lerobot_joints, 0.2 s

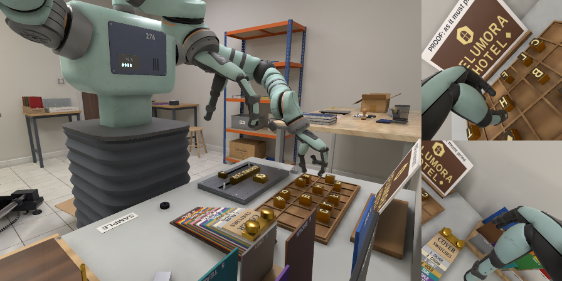R joints 100 52 -97 119 -147 82 -104, 468 -86 250, 0 0 -100, 100 0 0, 81, tips 13 -10 103, 18 89 104, 3 90 105. L joints 54 59 -73 100 49 -62 89, 518 237 74, 0 0 -100, -100 0 0, 18, tips 12 -19 104, 13 -60 105, 5 -37 62. Torso joints 321. Base. Camera 713 -421 303, -64 74 -22, 76 65 0
{"right_j1.pos": 100.4, "right_j2.pos": 51.7, "right_j3.pos": -96.6, "right_j4.pos": 118.6, "right_j5.pos": -147.2, "right_j6.pos": 81.8, "right_j7.pos": -104.2, "right_grip.pos": 100, "right_thumb_x.pos": 12.6, "right_thumb_y.pos": -10.3, "right_thumb_z.pos": 103.3, "right_index_x.pos": 17.8, "right_index_y.pos": 89.0, "right_index_z.pos": 104.3, "right_middle_x.pos": 3.4, "right_middle_y.pos": 89.6, "right_middle_z.pos": 105.3, "left_j1.pos": 53.9, "left_j2.pos": 58.5, "left_j3.pos": -73.4, "left_j4.pos": 99.6, "left_j5.pos": 49.4, "left_j6.pos": -62.3, "left_j7.pos": 89.2, "left_grip.pos": 22, "left_thumb_x.pos": 12.3, "left_thumb_y.pos": -18.5, "left_thumb_z.pos": 104.1, "left_index_x.pos": 12.6, "left_index_y.pos": -60.4, "left_index_z.pos": 105.1, "left_middle_x.pos": 5.4, "left_middle_y.pos": -36.9, "left_middle_z.pos": 61.9, "t1.pos": 320.8, "forward.pos": 0.0, "left.pos": 0.0, "turn_left.pos": 0.0}

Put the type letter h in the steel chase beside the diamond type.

{"right_j1.pos": 100.5, "right_j2.pos": 51.7, "right_j3.pos": -96.6, "right_j4.pos": 118.7, "right_j5.pos": -147.2, "right_j6.pos": 81.8, "right_j7.pos": -104.2, "right_grip.pos": 100, "right_thumb_x.pos": 12.6, "right_thumb_y.pos": -10.3, "right_thumb_z.pos": 103.3, "right_index_x.pos": 17.8, "right_index_y.pos": 89.0, "right_index_z.pos": 104.3, "right_middle_x.pos": 3.4, "right_middle_y.pos": 89.6, "right_middle_z.pos": 105.3, "left_j1.pos": 54.9, "left_j2.pos": 57.5, "left_j3.pos": -73.3, "left_j4.pos": 95.5, "left_j5.pos": 50.5, "left_j6.pos": -59.8, "left_j7.pos": 85.9, "left_grip.pos": 22, "left_thumb_x.pos": 12.5, "left_thumb_y.pos": -18.6, "left_thumb_z.pos": 104.2, "left_index_x.pos": 12.5, "left_index_y.pos": -59.5, "left_index_z.pos": 105.0, "left_middle_x.pos": 5.4, "left_middle_y.pos": -37.0, "left_middle_z.pos": 62.1, "t1.pos": 320.8, "forward.pos": 0.0, "left.pos": 0.0, "turn_left.pos": 0.0}
